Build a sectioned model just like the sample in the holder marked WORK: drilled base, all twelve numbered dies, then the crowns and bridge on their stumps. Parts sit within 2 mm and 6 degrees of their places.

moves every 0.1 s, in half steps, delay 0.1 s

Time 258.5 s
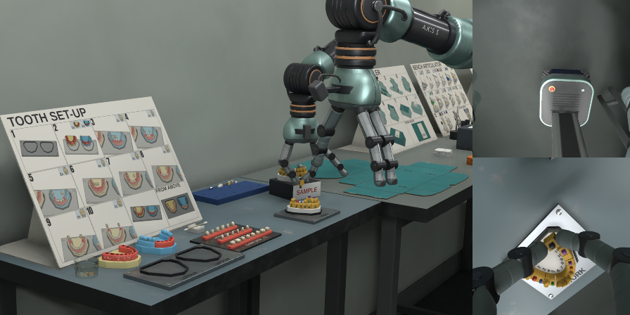C511 R542599697502600501596498529052t500488644i512512644m488602629e593504744 L543558536500600500444500583126t500575645i512426647m488426647e612512574

R511512489500488500500
R504522499
R503528501
R502520499
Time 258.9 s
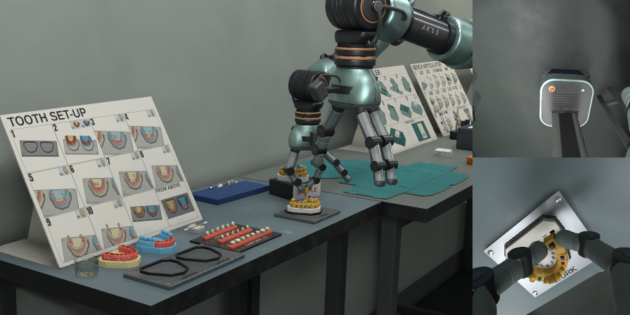C511 R543604695502600502594498535052t500488644i512512644m488602629e596509739 L543558536500600500444500583126t500575645i512426647m488426647e611512574

hold
hold
hold
hold
R503498501
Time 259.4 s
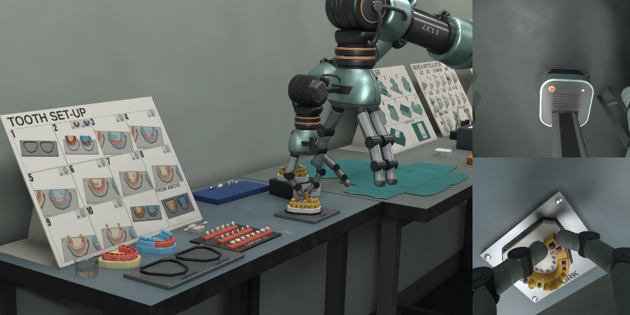C511 R543605695502600501594498534052t500488644i512512644m488602629e597509739 L543558536500600500444500583126t500575645i512426647m488426647e611512574

hold
R503500501
hold
R503498501
hold
R502498499501498502500
R504498499501494502500
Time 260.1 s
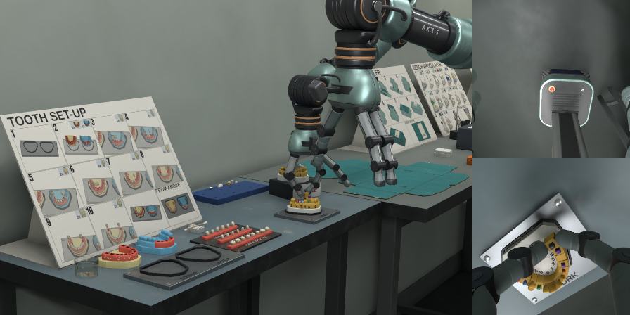C511 R543605696502600502594498534052t500488644i512512644m488602629e597509739 L543558536500600500444500583126t500575645i512426647m488426647e611512574

R506498498503490501500
R506498498502492499500
R504500499500496500500
R502502499
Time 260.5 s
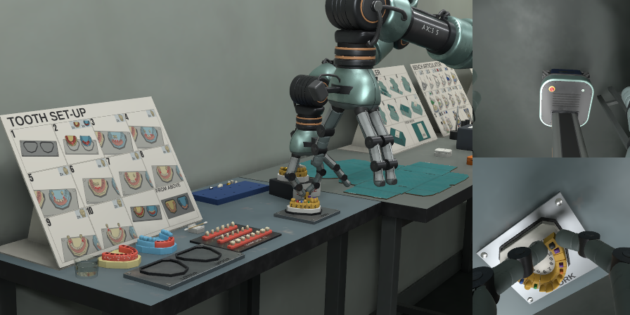C511 R543605695501600503592498540052t500488644i512512644m488602629e597510738 L543558536500600500444500583126t500575645i512426647m488426647e611512574

R502504499
R502504499
R502506499
R502508499
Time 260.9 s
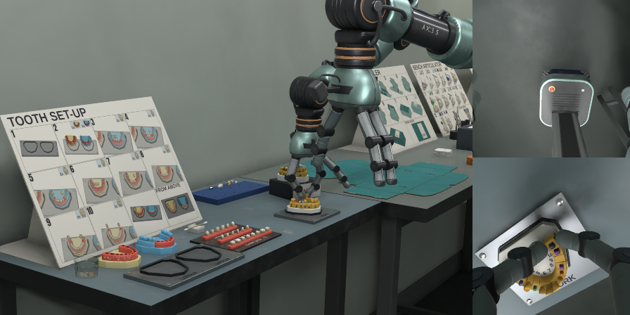C511 R543606695501600502592498540052t500488644i512512644m488602629e598510737 L543558536500600500444500583126t500575645i512426647m488426647e611512574

R502506499
R504502500
R503500501
hold
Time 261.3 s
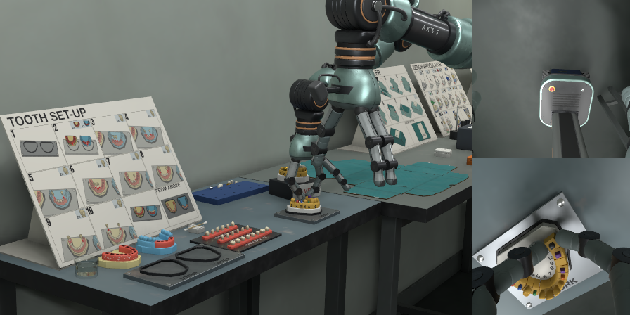C511 R543608695501600502592498540052t500488644i512512644m488602629e598511736 L543558536500600500444500583126t500575645i512426647m488426647e611512574

hold
Rt500499500i500501500
hold
Ri500501500
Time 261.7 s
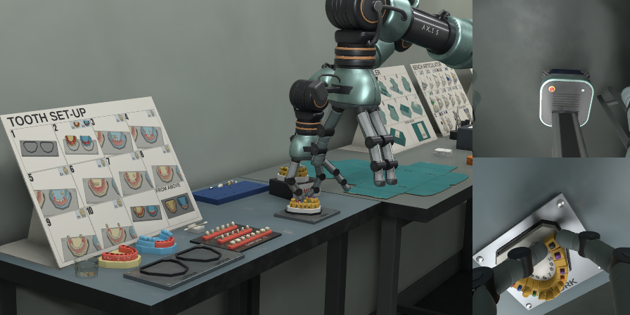C511 R543608695501600502592498540053t500487645i512513644m488602629e598511736 L543558536500600500444500583126t500575645i512426647m488426647e611512574

Rt500499500i500501500
Rt500499500
Ri500501500
Rt500498500i500502500
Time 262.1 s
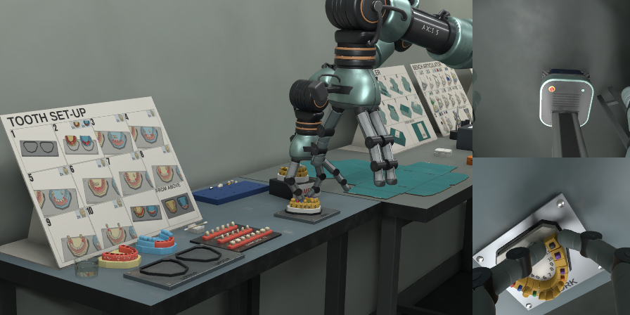C511 R543608695501600502592498540055t500486645i512514644m488602629e598511736 L543558536500600500444500583126t500575645i512426647m488426647e611512574

Ri500503501
Ri500502501
Rt500498500
Rt500498500
Rt500498501
R504496499t500497501i500501501m500502499
R504490499
R503482501t500499500
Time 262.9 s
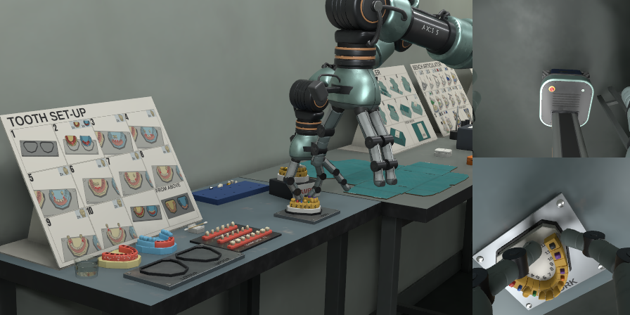C511 R543607695501600502592498540062t500482645i512517646m488603628e598511737 L543558536500600500444500583126t500575645i512426647m488426647e611512574

R503472501
R502466499
R502468499
R504474499
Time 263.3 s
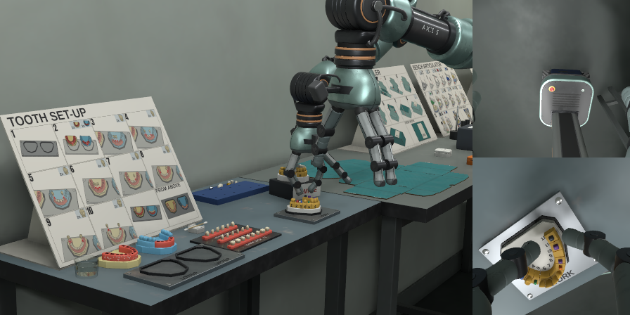C511 R543602695501600502592498540063t500481645i512518646m488604628e596507741 L543558536500600500444500583126t500575645i512426647m488426647e611512574

R504484499
hold
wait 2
Rt500497501i500503501m500498501
Rt500484505i500516505m500492507
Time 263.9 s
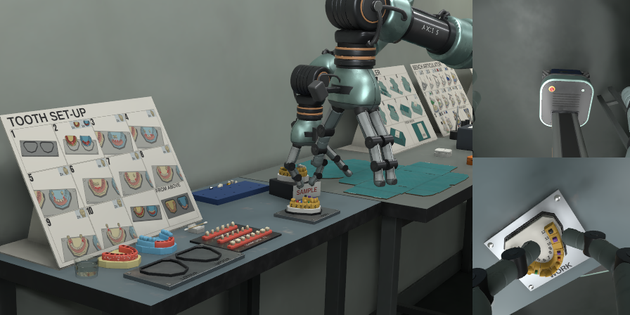C511 R544599695501600502592498540063t500481645i512518646m488604628e596506742 L543558536500600500444500583126t500575645i512426647m488426647e611512574

Rt500464505i500531504m500482513
Rt500456501i500546500m500475516
Rt500462496i500537497m500478512
Ri500527495
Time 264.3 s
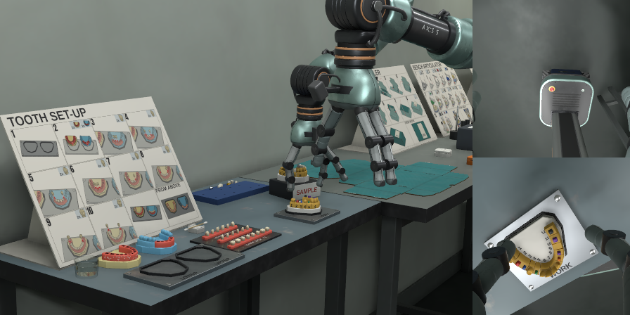C511 R543599695501600502592498540110t500442650i512555651m488583643e596506742 L543558536500600500444500583126t500575645i512426647m488426647e611512574

Rt500487496
Rt500494498
Rt500498499
R501496502t500509500i500492500m500491501
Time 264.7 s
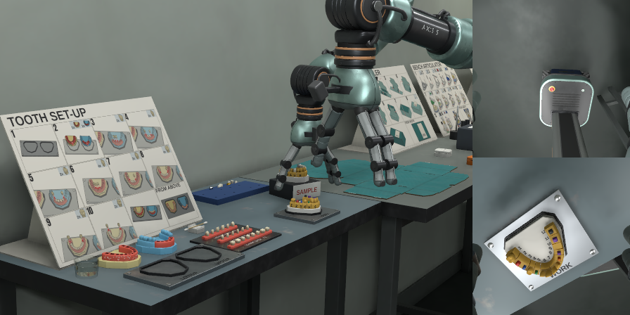C511 R543599695501600502592498540126t500425646i512574647m488575646e596506742 L543558536500600500444500583126t500575645i512426647m488426647e611512574

R499492503500504500500t500512500i500488500m500487500
R491488510500516500500t500511500i500489500m500488500
R479488523498532501500t500508499i500490499m500490499
R470492533498544501500t500507500i500489500m500489500
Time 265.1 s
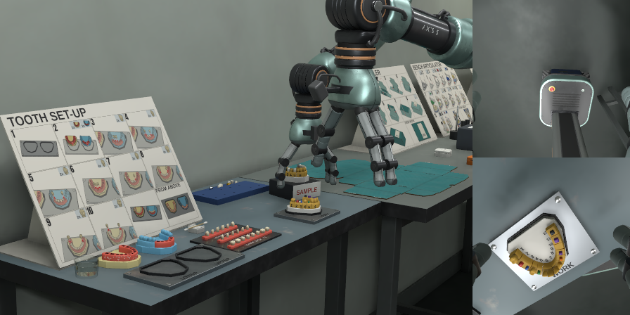C511 R542598697501600502595498532107t500437646i512561647m488561647e592503745 L543558536500600500444500583126t500575645i512426647m488426647e611512574

R465496537497552499500t500506500i500489500m500489500
R464498535496554500500t500506500i500488500m500488500
R465500537496554501500t500507499i500489496m500488496
R467502536498552501500t500507499i500489491m500488491
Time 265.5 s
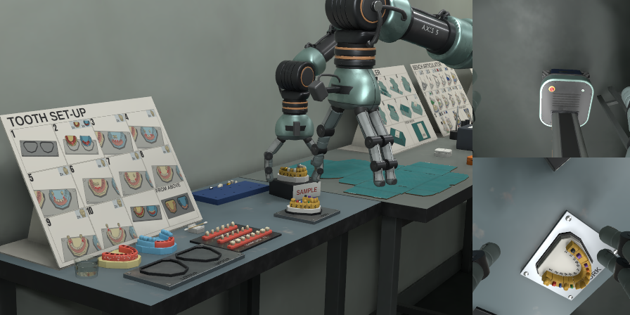C511 R534598704502600499600498495085t500445646i512547647m488547647e583496750 L543558536500600500444500583126t500575645i512426647m488426647e612512574

R465504537499552503500t500508500i500487485m500487485
R465504537499552503500t500509497i500488488m500489488
R467502536499552503500t500509493i500489493m500490493
R465502537497552503500t500509490i500490498m500490498
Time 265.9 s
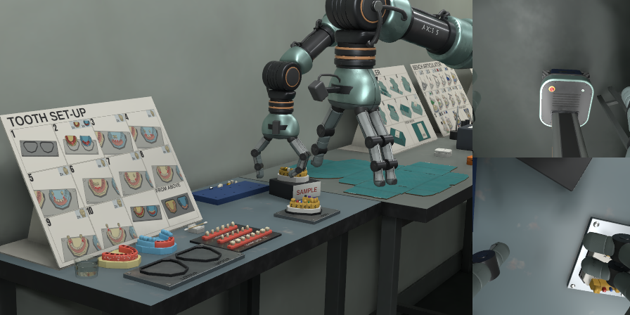C511 R526599712500600498591499458058t500456644i512531632m488531632e577493751 L543557536500600500444500583126t500575645i512426647m488426647e612512574

R466502534497552503500t500512487i500494499m500494499
R466502534499552503500t500511490i500494499m500494499
R465502537499552503500t500508495m500497500
R467504536499552503500t500506499i500498500
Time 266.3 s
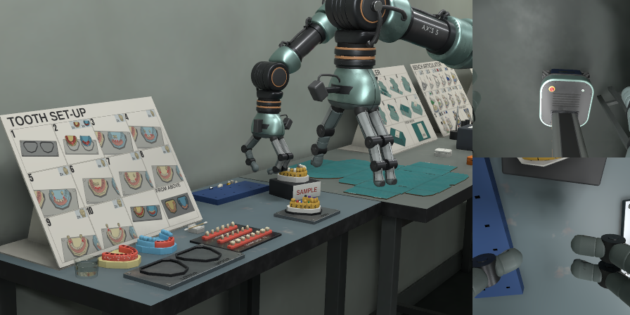C511 R518600720498600497568499426035t500470630i512522631m488522630e574491751 L543558536500600500444500583126t500575645i512426647m488426647e612512574

R467504536499552503500t500505500m500499500
R466502534499552503500t500504500
R466502534500552504500t500505499i500498499m500498499
R466502534501552504500t500503500i500499500m500499500
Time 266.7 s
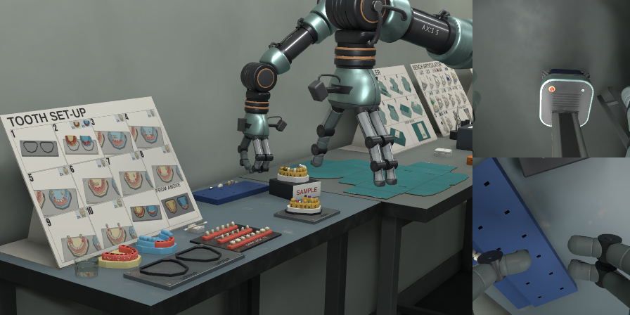C511 R510601727495600497535499406028t500476630i512521631m488521631e571492749 L543558536500600500444500583126t500575645i512426647m488426647e612512574

R467502536501552502500t500501500i500499500m500499500
R467502536501552502500i500501500m500501500
R468504533501552504500
R466504534501552504500
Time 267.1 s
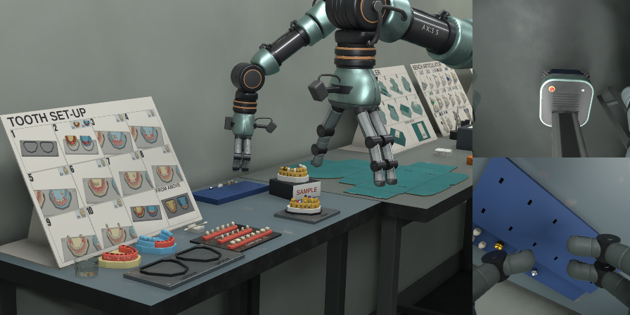C511 R502602735493600500497499400026t500478629i512521630m488521630e568495746 L543558536500600500444500583126t500575645i512426647m488426647e612512574

R464504535501552504500
R464506535501552504500
R466512534501552504500
R474514527503542503500
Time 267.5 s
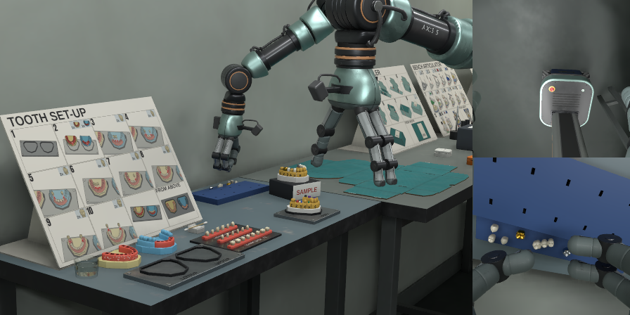C511 R494604743491600503459500409027t500478629i512521630m488521630e563500740 L543557536500600500444500583126t500575645i512426647m488426647e612512574

R485512516503526501500
R496508508501512502500
hold
R502500499
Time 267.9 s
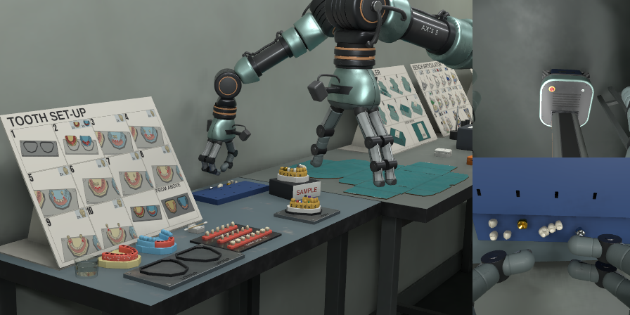C511 R491607746491599506444500417027t500478629i512521630m488521630e561502736 L543558536500600500444500583126t500575645i512426647m488426647e612512574

R502502499
R502504499
R504504499
R504504499
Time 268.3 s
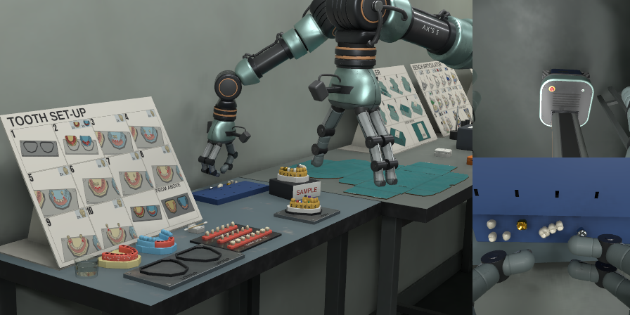C511 R491608746491599506444500417027t500478629i512521630m488521630e560503735 L543558536500600500444500583126t500575645i512426647m488426647e612512574

R502506499
R502506499
R504506499
R504506500
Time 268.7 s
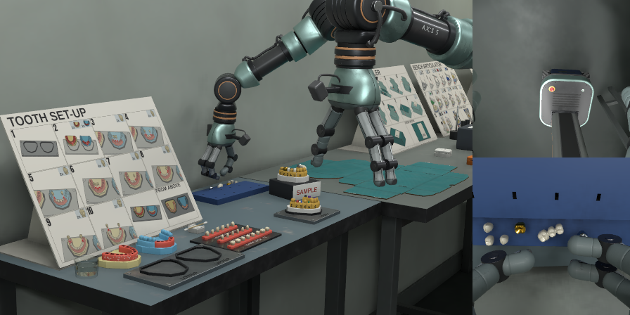C511 R491610746491599506444500417027t500478629i512521630m488521630e560505733 L543557536500600500444500583126t500575645i512426647m488426647e612512574

R503508501
R502506499
hold
hold
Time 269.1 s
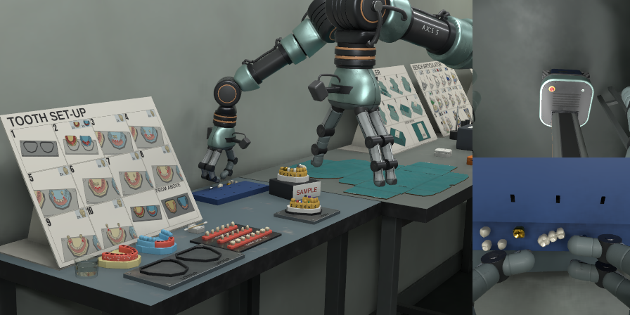C511 R491612746491599506444500417027t500478629i512521630m488521630e559506731 L543558536500600500444500583126t500575645i512426647m488426647e612512574

hold
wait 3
R504494499
hold
hold
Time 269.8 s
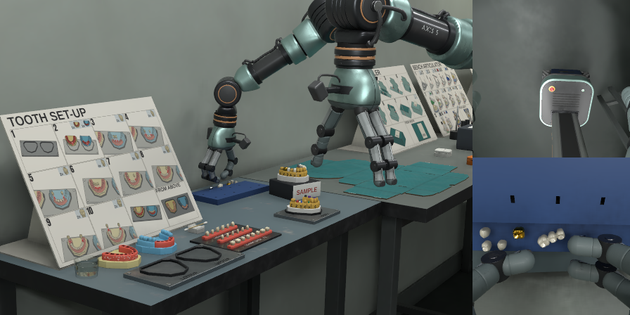C511 R491612746491599506444500417027t500478629i512521630m488521630e559505732 L543558536500600500444500583126t500575645i512426647m488426647e612512574

hold
R502506499
R502512499
R503512497
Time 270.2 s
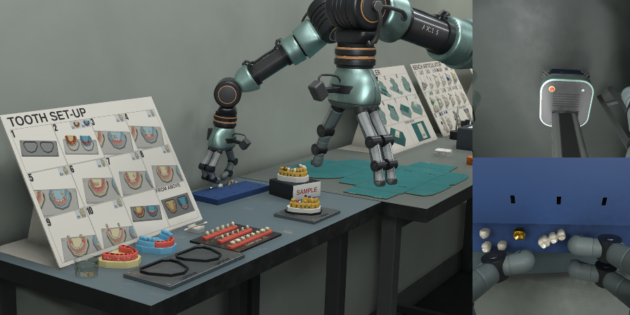C511 R491613746491599506444500417027t500478629i512521630m488521630e558506730 L543557536500600500444500583126t500575645i512426647m488426647e612512574

R505510496
R504506499500498500500
R503502501
hold
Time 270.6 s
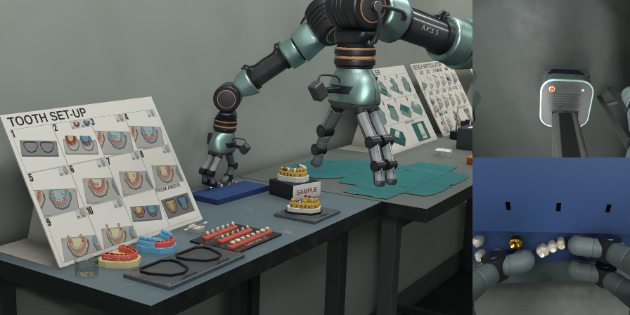C511 R491615746491599506444500417027t500478629i512521630m488521630e556507727 L543557536500600500444500583126t500575645i512426647m488426647e612512574

hold
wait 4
Rt500505500i500495500m500495500
R504498499
Rt500505500
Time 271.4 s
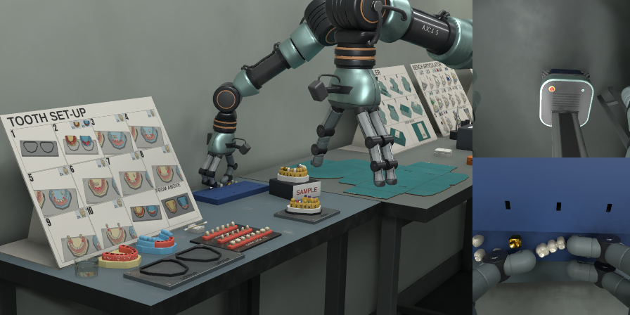C511 R491615746491599506444500417020t500481629i512518630m488518630e556507727 L543558536500600500444500583126t500575645i512426647m488426647e612512574

Rt500501500i500499500m500499500
Rt500502498i500498499m500499499
Rt500503497i500497498
Rm500499499
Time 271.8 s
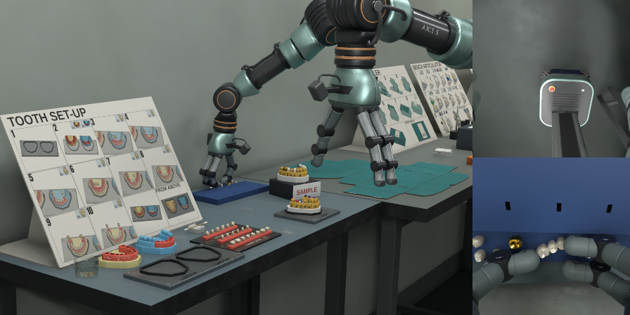C511 R491615746491599506444500417019t500482629i512518630m488516630e556507727 L543558536500600500444500583126t500575645i512426647m488426647e612512574

Rt500504498i500496498m500498499
Rt500504499
hold
Ri500495499m500499500
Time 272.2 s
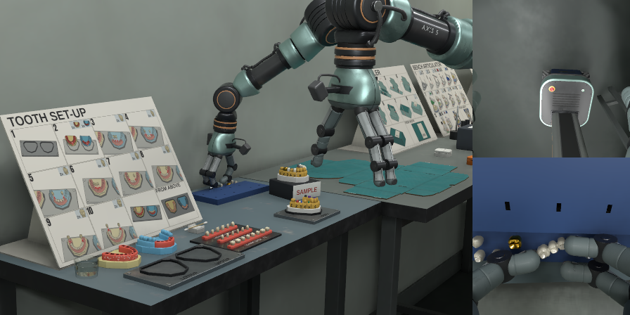C511 R491615746491599506444500417017t500482629i512518630m488515629e556507727 L543558536500600500444500583126t500575645i512426647m488426647e612512574

R502490499
R502478499
R503476501
R504484500
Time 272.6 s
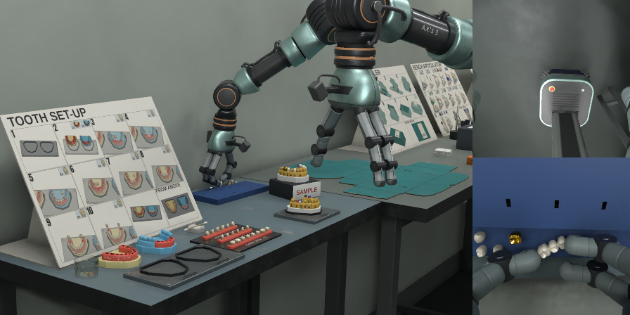C511 R491613746491599506445500417017t500482629i512518631m488514629e558506730 L543558536500600500444500583126t500575645i512426647m488426647e612512574

R515492494i500494497m500499500
R531492486498500501500
R550494479
R557496476496500501500i500495498m500500501
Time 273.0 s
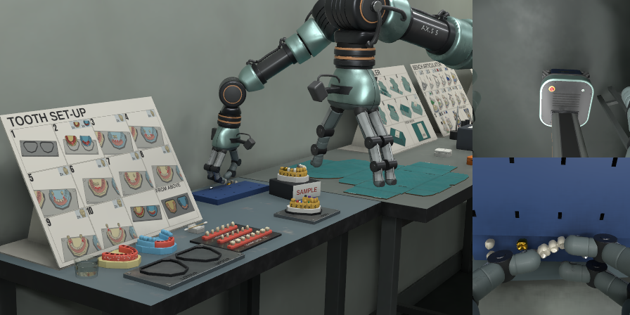C511 R496612744491599505444499417016t500482629i512518631m488513629e565504736 L543558536500600500444500583126t500575645i512426647m488426647e612512574

R554498478494500502500t500503499
R537500484
R519502493t500502499m500501500
R507504495i500496498
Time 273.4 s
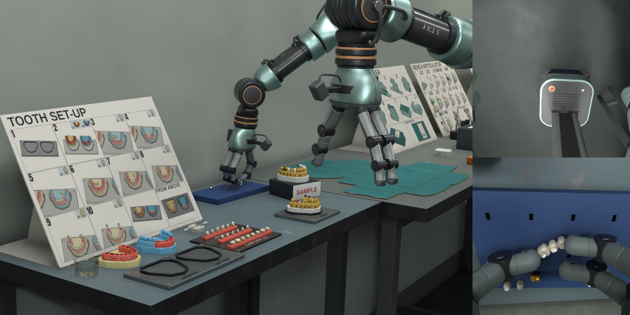C511 R504612740490599503444497417017t500482630i512518631m488514630e571502741 L543557536500600500444500583126t500575645i512426647m488426647e612512574

hold
R502502499
hold
hold
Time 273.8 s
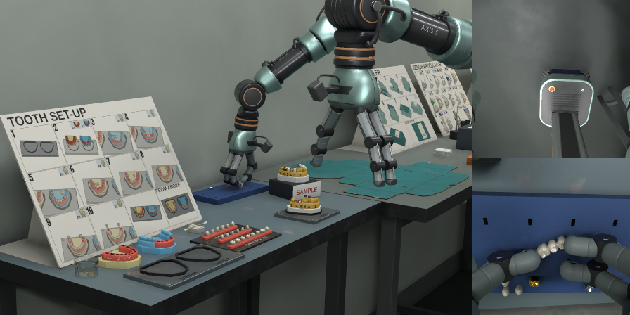C511 R504613740490599503444497417017t500482630i512518631m488514630e571503741 L543558536500600500444500583126t500575645i512426647m488426647e612512574

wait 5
R504498499
hold
hold
R502498499
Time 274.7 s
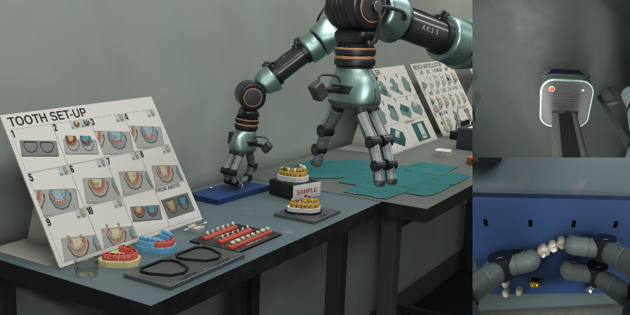C511 R504613740490599503444497417017t500482630i512518631m488514630e571503740 L543557536500600500444500583126t500575645i512426647m488426647e612512574

hold
Rt500501499i500498499
Rt500500501i500499500
Rt500498500i500502500m500502500
Rt500497500i500503500m500503500
Rt500496500i500505500m500504500
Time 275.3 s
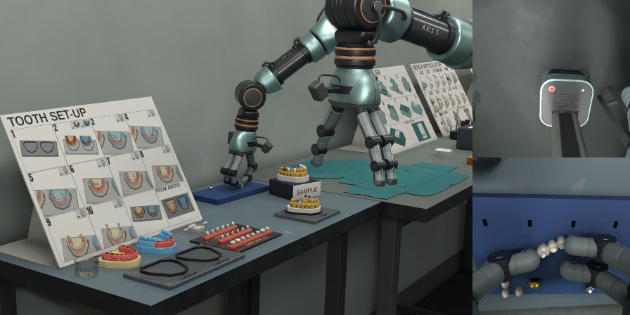C511 R504613740490599503444497417019t500481630i512519631m488515630e571503740 L543558536500600500444500583126t500575645i512426647m488426647e612512574

Rt500497500i500502500m500504501
Rm500504501
hold
hold
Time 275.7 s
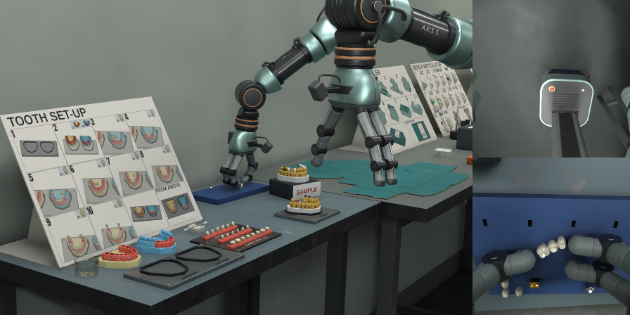C511 R504613740490599503444497417026t500478630i512522631m488520630e571503740 L543558536500600500444500583126t500575645i512426647m488426647e612512574

hold
R502494499
R502488499
R502484499
R504484500
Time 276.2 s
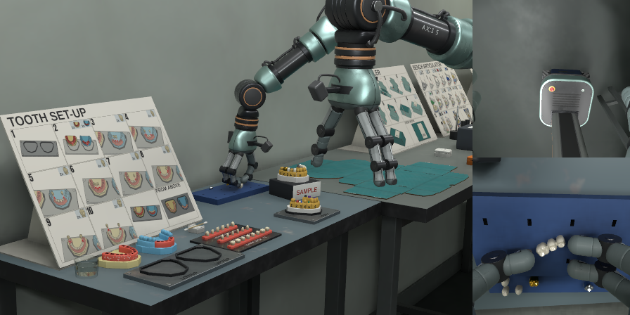C511 R504612740490599503444497417026t500478630i512521631m488521631e571502742 L543558536500600500444500583126t500575645i512426647m488426647e612512574

R504488500
hold
hold
R502496499500510500500t500506500i500495500m500496500
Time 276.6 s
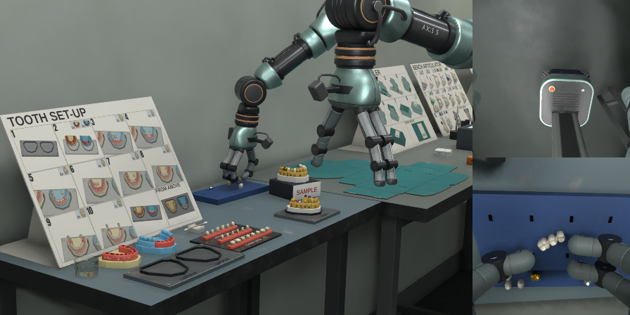C511 R504611740490599503444497417026t500478630i512521631m488521631e571501743 L543557536500600500444500583126t500575645i512426647m488426647e612512574

R502494499499524498500m500495500
R503492497499548496500t500506500i500495500m500495500
R505494496496568495500i500495500m500495500
R505496496496582495500t500502500i500495500m500496500
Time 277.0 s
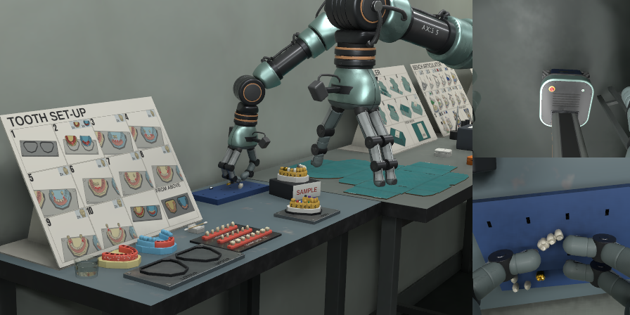C511 R504610740493600504425497433016t500484630i512516631m488516631e570501742 L543558536500600500444500583126t500575645i512426647m488426647e612512574

R506498498493590494500t500498499i500499499m500499500
R506498498494588496500t500501498i500498499m500498499
R503498497494582496500t500502500i500499500m500499500
R506500498495562498500t500501500i500498500
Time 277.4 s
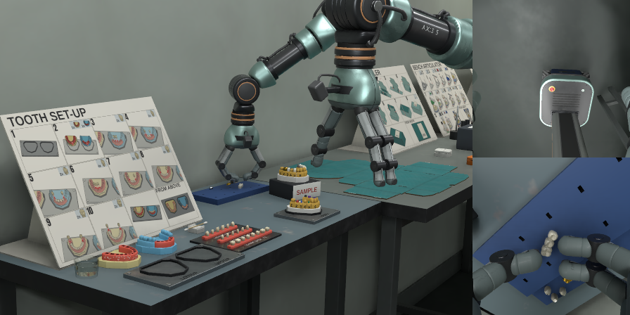C511 R505610739499600502400499491012t500484629i512513630m488513630e568502740 L543558536500600500444500583126t500575645i512426647m488426647e612512574

R504500499496540500500t500503499i500497499m500497499
R504498499498520501500t500501500i500500501m500499500
Ri500501500m500500501
Rm500501501
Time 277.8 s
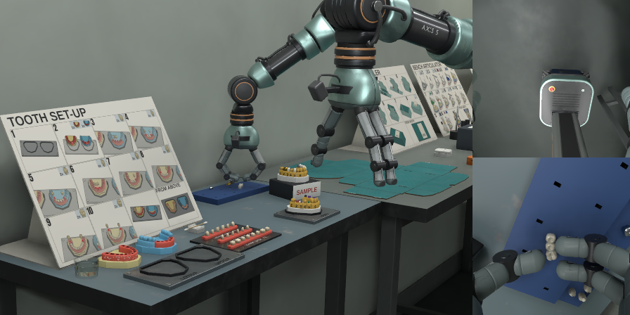C511 R505610739500600500401500517008t500487629i512512631m488511630e568502740 L543557536500600500444500583126t500575645i512426647m488426647e612512574

hold
R503498501
R503504501500502500500
R500510500
R502512499
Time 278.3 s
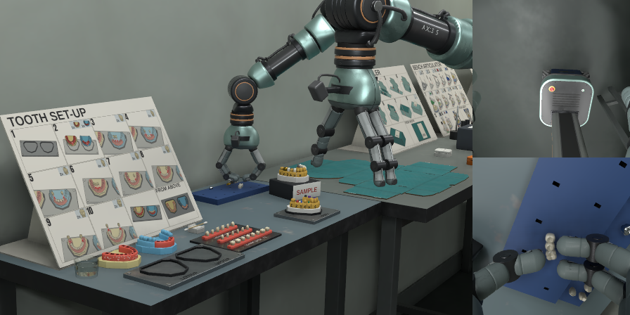C511 R505611739500600500402500518009t500486629i512513630m488512631e567503739 L543558536500600500444500583126t500575645i512426647m488426647e612512574

R502510499
R504506499
R504502500
R502500499
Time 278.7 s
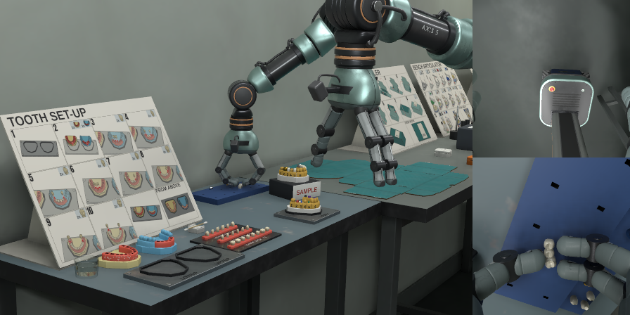C511 R505614739500600500402500518009t500486629i512513630m488512631e567505737 L543558536500600500444500583126t500575645i512426647m488426647e612512574

hold
hold
hold
Rt500505500i500495500m500495500
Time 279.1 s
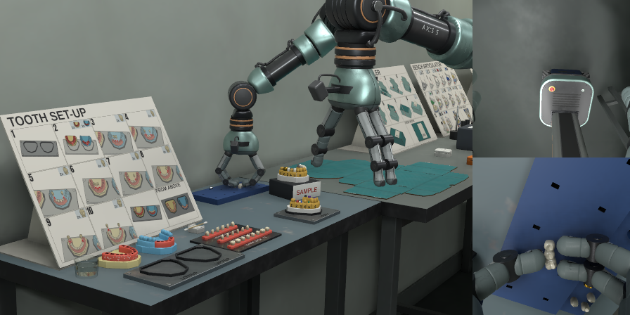C511 R505614739500600500402500518009t500486629i512513630m488512631e567505737 L543558536500600500444500583126t500575645i512426647m488426647e612512574

hold
Rt500505500i500495500m500495499
Rt500501499i500500499m500499499
Rt500503497i500498498m500498498
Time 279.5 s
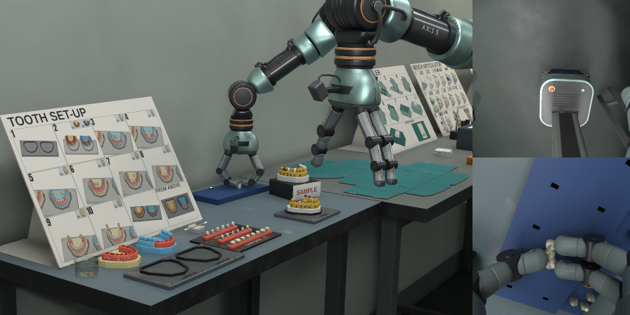C511 R505614739500600500402500518004t500489631i512510631m488510631e567505737 L543558536500600500444500583126t500575645i512426647m488426647e612512574

Rt500504496i500497497m500496497
hold
Rt500505497i500496498m500496498
hold
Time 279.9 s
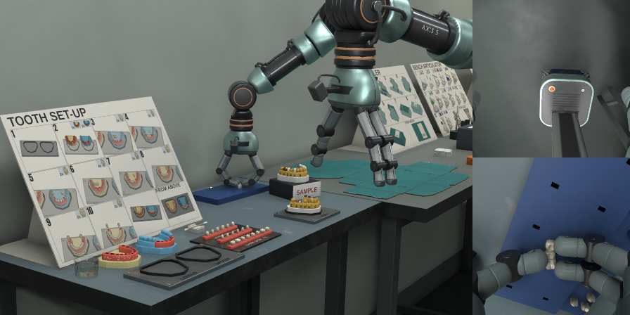C511 R505614739500600500402500518004t500489629i512510630m488510631e567505737 L543558536500600500444500583126t500575645i512426647m488426647e612512574

hold
R502484499
R504470499
R512454491501496502500
R524446478501488502500
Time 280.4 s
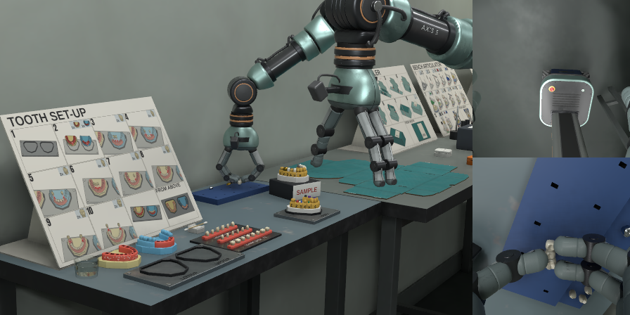C511 R505609738500600500401500517004t500489629i512510630m488510631e568501742 L543558536500600500444500583126t500575645i512426647m488426647e612512574

R544448453500474500500
R564458431500462500500
R583474413498452501500
R591482402498446501500
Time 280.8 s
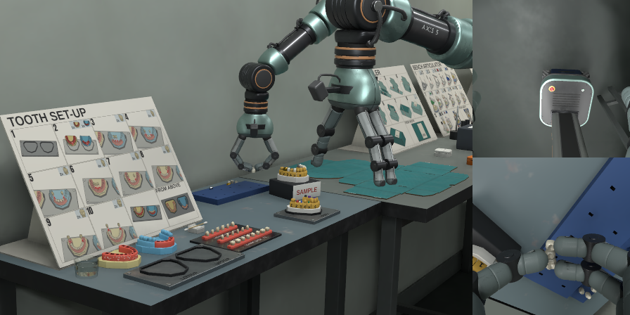C511 R518600725499600500400499491004t500489629i512510630m488510631e573491751 L543558536500600500444500583126t500575645i512426647m488426647e612512574

R592486399498444501500
R592488399498444501500
R585492408500450500500
R576498418500456500500
